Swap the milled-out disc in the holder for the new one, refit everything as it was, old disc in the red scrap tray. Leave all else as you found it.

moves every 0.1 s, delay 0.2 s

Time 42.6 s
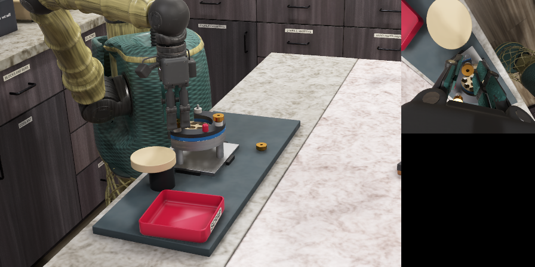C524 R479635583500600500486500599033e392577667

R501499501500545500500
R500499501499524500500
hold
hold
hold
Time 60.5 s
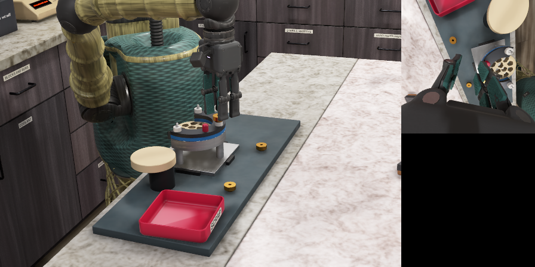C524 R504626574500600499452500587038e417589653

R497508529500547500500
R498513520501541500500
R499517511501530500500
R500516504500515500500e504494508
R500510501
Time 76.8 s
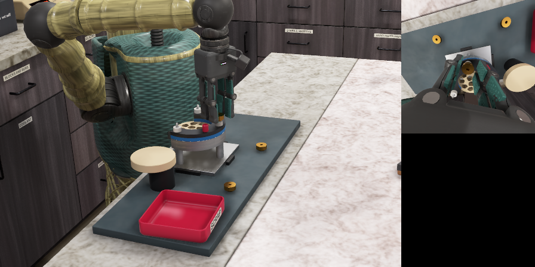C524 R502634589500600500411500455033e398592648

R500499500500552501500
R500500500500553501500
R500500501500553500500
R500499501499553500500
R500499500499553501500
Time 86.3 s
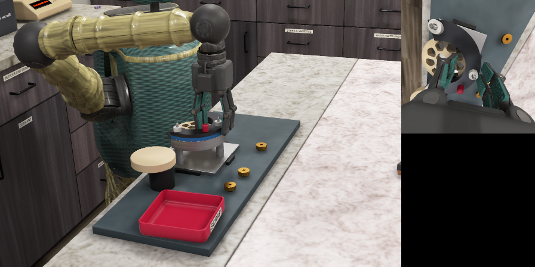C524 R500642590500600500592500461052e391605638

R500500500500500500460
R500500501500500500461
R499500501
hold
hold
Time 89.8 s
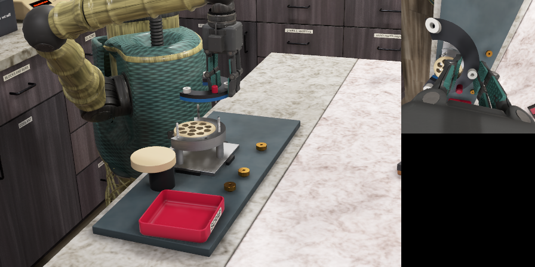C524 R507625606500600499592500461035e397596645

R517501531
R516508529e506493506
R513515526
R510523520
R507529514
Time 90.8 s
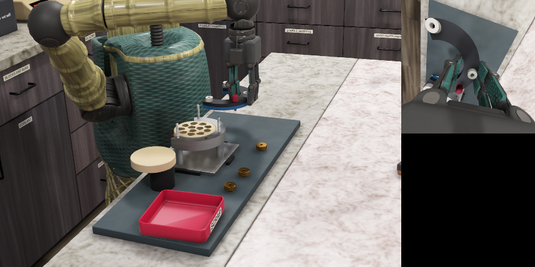C524 R519642631500600499592500461035e400595646

R500525501
R500519501
R500513500
R500509500
R500507501
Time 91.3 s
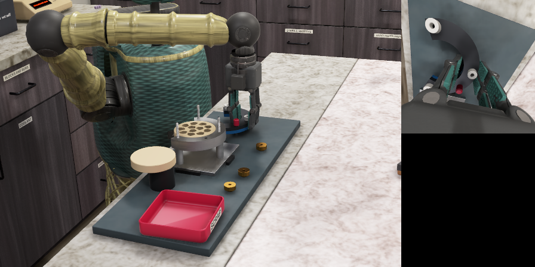C524 R519659631500600500592500461035e399600641

hold
hold
R501501500500500500517
hold
hold
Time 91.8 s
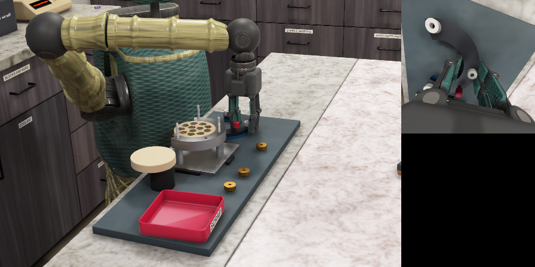C524 R519661631500600500592500461035e399600641

hold
R500497501
R500488500
R499477500
R490468502497500494500e480490511
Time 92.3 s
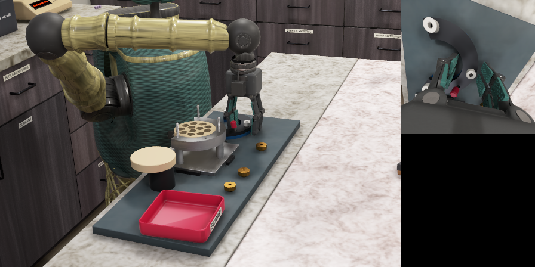C524 R519661631500600500592500461052e399600641

R480466502494500488488e456492513
R468475502492500482500e434502512
R464488502490500478500
R462494503489500476500
R461493504489500476500
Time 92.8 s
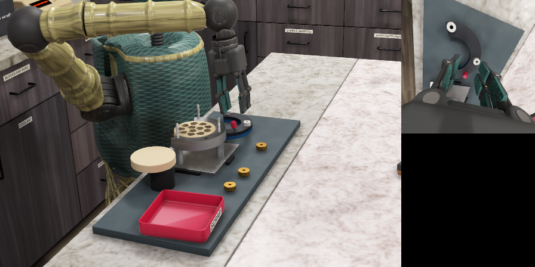C524 R509646631521597491590477462040e373600647

R462494504489500476500
R463495502489500476500
R465496497490500477500
R468498490490500477500
R473503482489500477500
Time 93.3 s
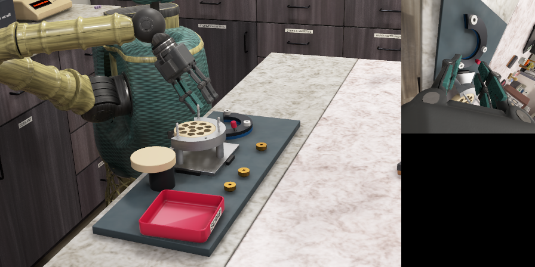C524 R490643632558577474571436470040e337615653

R477506475489500476500
R480508468489500476500
R482510463489500477500
R485510466490500480500
R488509471491500482500
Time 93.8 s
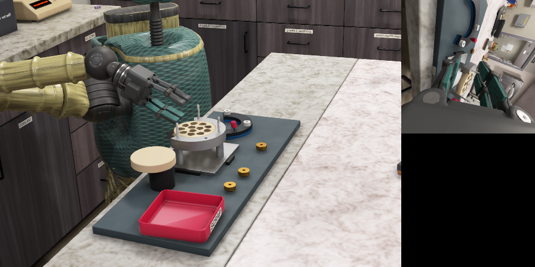C524 R475645618587533463531406487040e307648663

R490507476493500485500
R492506481495500489500
R494504486496500493500
R498502493498500496500
R500500497
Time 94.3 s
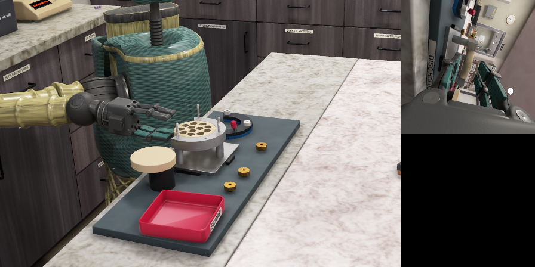C524 R469649605592503461503400499040e302663664

hold
R500500500
hold
hold
hold
R508499497
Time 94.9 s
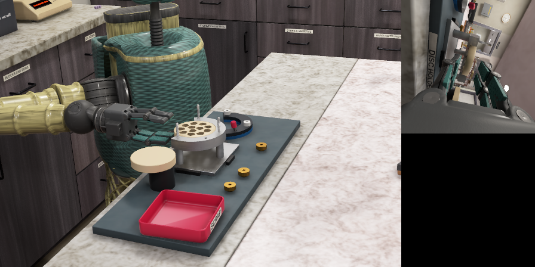C524 R469650603592501461500400500040e302664664

R514499494
R516500493
R514500494
R512499495499501499500
R511500495
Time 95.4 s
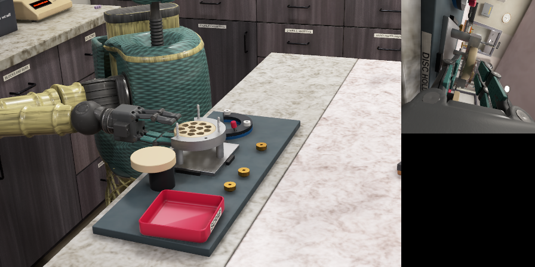C524 R474650601592501461501400500040e306664659

R506500497500500500500
hold
hold
hold
R501500500500500500460
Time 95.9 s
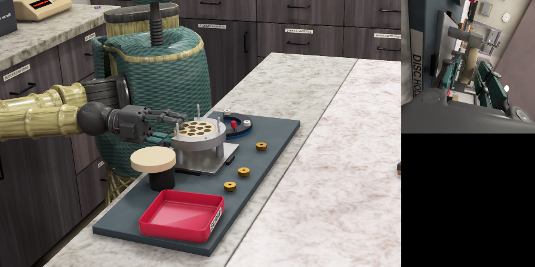C524 R478650600592500461500400500040e310665655

R501499501
hold
hold
R501498500
R501488500
R500476501
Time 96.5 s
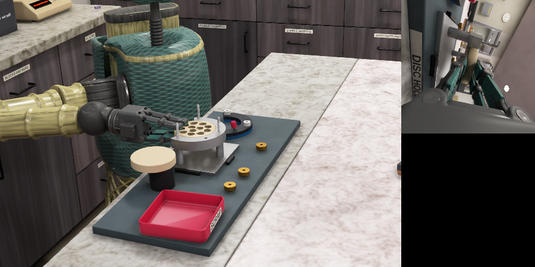C524 R478649600592500461500400500017e310665655

R500467501e502479503
R501463498e503475503
R501469489501500502500e506474501
R501475481502500503500e508471501
R502486475502499504500e510470500
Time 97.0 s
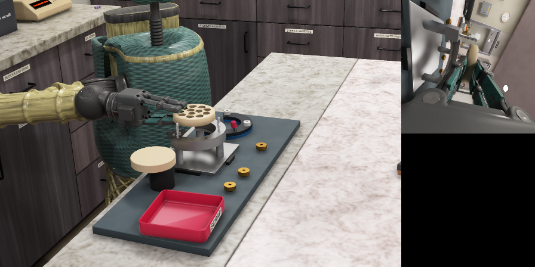C524 R478637599592500461500400500017e311656656

R501494472502499505500e511482495
R500499470502500505500e511500488
R500502469503500505500e512506485
R501502460504499508500
R502502447506498514500
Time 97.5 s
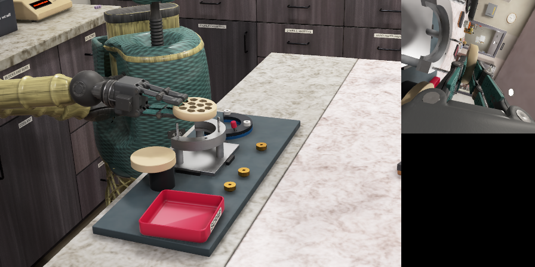C524 R479630586592509462508400497017e316646654

R503504439508498519500
R503505438509498522500
R502505440509499524500
R502504442509500525500
R502504445509500524500
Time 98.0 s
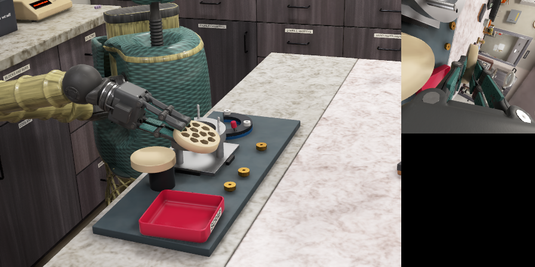C524 R481632554585543470540410485017e341641636

R501503450508500522500
R501503455506500520500
R501502466504500516500
R501501476503501512500
R499499487501501507500
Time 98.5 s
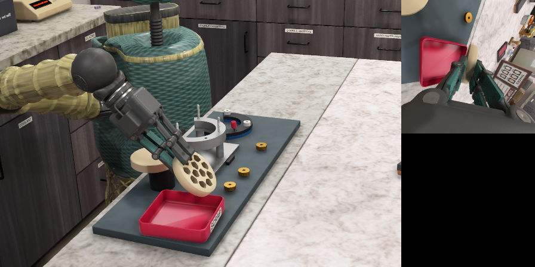C524 R482634529564574481571433477017e372631627

R499499495
R499499499499501502500
hold
hold
hold
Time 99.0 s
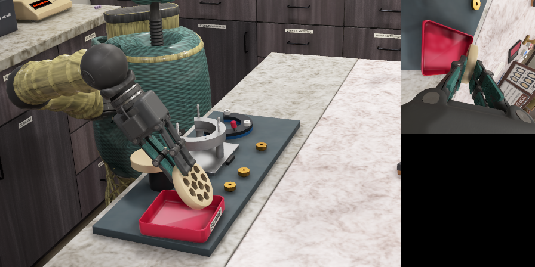C524 R482635522555582483578442475017e387628625

hold
hold
hold
R501508501
R501517501
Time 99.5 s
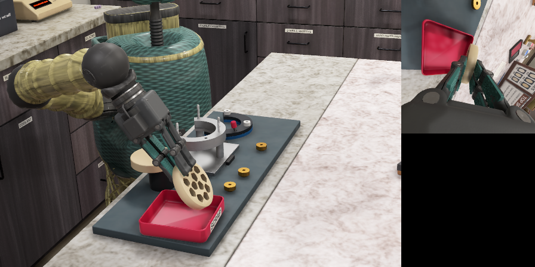C524 R483635522554582482578443475017e387628625

R501521500
R501519500
R501514501
R500508501
R500503501
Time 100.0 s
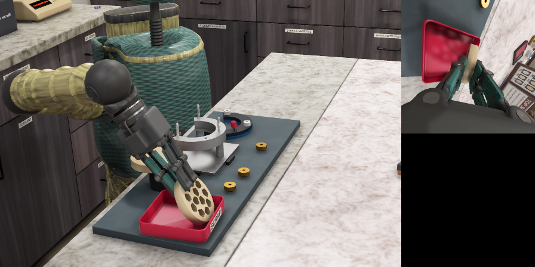C524 R483644522554582482578443475017e383631625

R501502500501500500525
R501502500
hold
hold
R500499501
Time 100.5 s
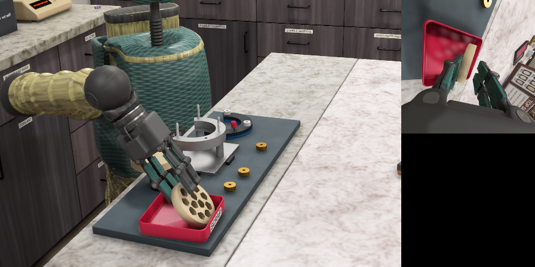C524 R483645522555582483578442474042e382633624

R496504503
R490509504
R487510505
R489511504
R494512504e487502503
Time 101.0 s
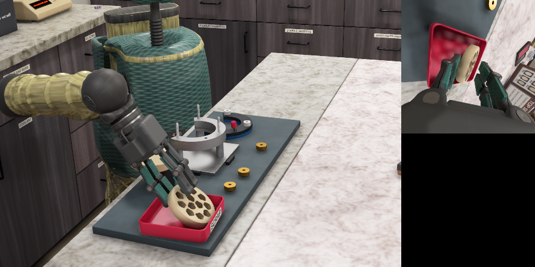C524 R479648523555582483578443474042e377634625

R496512502
R498511501
R499512501
R500507501
hold
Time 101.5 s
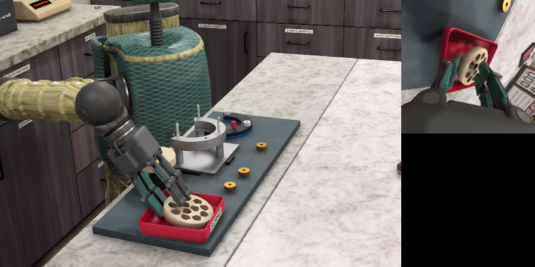C524 R477654524555582483578443474042e372635625

hold
hold
R494491502
R488481505
R483475508499500500500
R482475510499500498497
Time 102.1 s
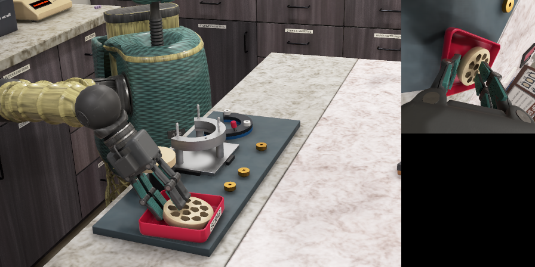C524 R475653524555582483578443474042e370635626

R477481516498501494500
R470488523496502490500
R465492529494503486500e432513530
R464495533493503483500e428521535
R465498535493502482500e431529537
